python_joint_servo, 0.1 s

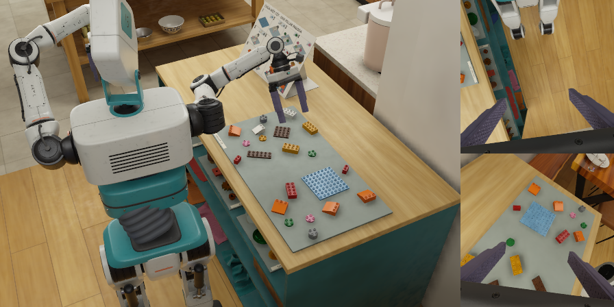R joints 70 8 67 98 76 104 39, 182 -595 1012, -54 -9 -84, -46 87 20, 128. L joints 128 6 -100 72 -53 97 -116, 440 -6 1171, 0 0 -100, 0 100 0, 128. Torso joints 370. Base. Camera -1179 69 2165, 71 -22 -67, -32 -95 -3
right.servo_j([1.223, 0.140, 1.171, 1.717, 1.320, 1.812, 0.689])
right.gripper.move(0.128)
left.servo_j([2.228, 0.106, -1.745, 1.249, -0.922, 1.693, -2.017])
left.gripper.move(0.128)
torso.move(0.370)
base.move(0.000, 0.000, 0.000)

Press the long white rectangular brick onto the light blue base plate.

right.servo_j([1.315, 0.136, 1.311, 1.723, 1.296, 1.758, 0.705])
